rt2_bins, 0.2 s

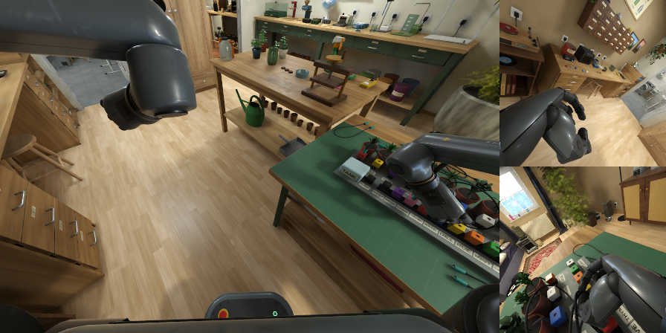R 346 -603 89, 7 -84 -54, -97 6 -23, 0, tips 17 35 108, 24 51 109, 6 44 74, -13 41 66. L 507 242 344, 90 19 -40, 31 -91 27, 5, tips 17 -31 108, 25 -61 109, 6 -44 75, -13 -40 66. Base. Head -1 47. Camera 129 -2 527, 68 -2 -74, -3 -100 0

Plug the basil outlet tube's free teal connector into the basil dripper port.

0 128 127 129 128 128 128 255 128 127 129 128 129 129 128 128 127 128 128 127 128 128 128 128 128 128 243 128 128 128 128 128 128 128 128 128 128 128 128 128 128 128 128 128
